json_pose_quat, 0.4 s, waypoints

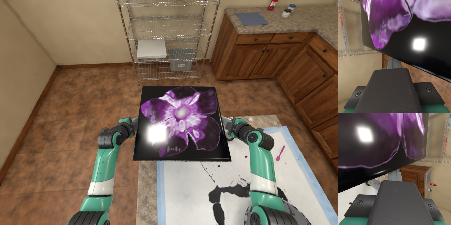R 623 -266 1167, 73 17 -67, 69 -19 70, 0. L 624 155 1169, 73 -17 -67, -69 -18 -70, 0. Base. Head 0 57. Camera 270 0 1783, 54 0 -84, 0 -100 0
{"right": {"position": [0.623, -0.266, 1.167], "rotation": [0.197, 0.682, 0.607, 0.358], "gripper": 0.000}, "left": {"position": [0.624, 0.155, 1.169], "rotation": [0.196, -0.679, 0.610, -0.358], "gripper": 0.000}, "base": [0.000, 0.000, 0.000], "head": [0.000, 1.001]}

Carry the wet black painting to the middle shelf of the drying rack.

{"right": {"position": [0.624, -0.258, 1.168], "rotation": [0.194, 0.682, 0.605, 0.364]}, "left": {"position": [0.624, 0.149, 1.171], "rotation": [0.190, -0.677, 0.613, -0.361]}, "base": [0.013, 0.006, 0.047], "head": [-0.014, 1.002]}
